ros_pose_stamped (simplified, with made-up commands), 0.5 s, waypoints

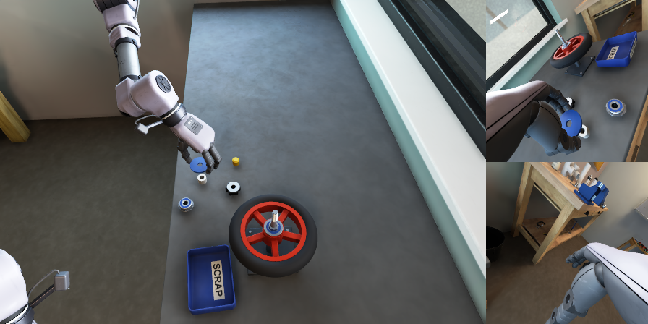R 619 69 81, 0 0 -100, 100 0 0, 96, tips 15 -12 123, 26 105 124, 5 106 125, -16 106 122, -40 102 103. L 246 412 77, 0 0 -100, -71 -71 0, 47, tips 15 -15 125, 23 -77 126, 5 -77 125, -11 -41 61, -27 -38 55. Base. Camera 789 349 735, -60 20 -77, 34 94 -1
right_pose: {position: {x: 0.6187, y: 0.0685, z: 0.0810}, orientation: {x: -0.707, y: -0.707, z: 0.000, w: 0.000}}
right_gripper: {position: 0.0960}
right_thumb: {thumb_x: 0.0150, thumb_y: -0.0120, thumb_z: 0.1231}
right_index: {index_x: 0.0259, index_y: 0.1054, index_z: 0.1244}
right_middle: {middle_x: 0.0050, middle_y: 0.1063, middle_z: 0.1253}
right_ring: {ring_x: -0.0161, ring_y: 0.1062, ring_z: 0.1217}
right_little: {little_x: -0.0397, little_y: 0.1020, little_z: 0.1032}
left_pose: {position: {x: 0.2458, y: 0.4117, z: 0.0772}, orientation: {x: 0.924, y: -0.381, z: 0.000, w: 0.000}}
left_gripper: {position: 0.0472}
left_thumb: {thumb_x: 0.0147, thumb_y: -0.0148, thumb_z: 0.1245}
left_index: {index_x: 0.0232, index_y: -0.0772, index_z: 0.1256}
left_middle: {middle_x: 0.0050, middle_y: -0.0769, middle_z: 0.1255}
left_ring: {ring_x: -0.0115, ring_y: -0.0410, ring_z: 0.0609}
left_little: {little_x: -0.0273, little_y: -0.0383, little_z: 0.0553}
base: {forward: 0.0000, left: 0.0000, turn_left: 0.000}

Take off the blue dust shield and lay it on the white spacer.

right_pose: {position: {x: 0.6187, y: 0.0682, z: 0.0814}, orientation: {x: -0.707, y: -0.707, z: 0.000, w: 0.000}}
left_pose: {position: {x: 0.2471, y: 0.4101, z: 0.0270}, orientation: {x: 0.924, y: -0.381, z: -0.008, w: -0.007}}
left_gripper: {position: 0.0482}
left_thumb: {thumb_x: 0.0147, thumb_y: -0.0141, thumb_z: 0.1249}
left_index: {index_x: 0.0232, index_y: -0.0782, index_z: 0.1256}
left_middle: {middle_x: 0.0050, middle_y: -0.0778, middle_z: 0.1254}
left_ring: {ring_x: -0.0114, ring_y: -0.0411, ring_z: 0.0615}
left_little: {little_x: -0.0270, little_y: -0.0384, little_z: 0.0552}
base: {forward: 0.0000, left: 0.0004, turn_left: 0.000}
